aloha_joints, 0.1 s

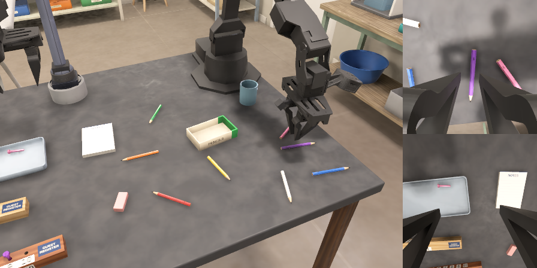R joints 66 17 76 2 86 64, 235 -61 180, -3 3 -100, -3 100 3, 66. L joints -2 12 110 -1 58 80, 433 487 48, 0 1 -100, -99 13 0, 21. Camera 904 111 513, -74 24 -63, 32 95 -2
[-0.041, 0.201, 1.925, -0.011, 1.015, 1.405, 0.31, 1.147, 0.291, 1.329, 0.042, 1.510, 1.115, 1.00]

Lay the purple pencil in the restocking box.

[-0.042, 0.205, 1.930, -0.011, 1.007, 1.407, 0.31, 1.147, 0.291, 1.329, 0.042, 1.510, 1.115, 1.00]
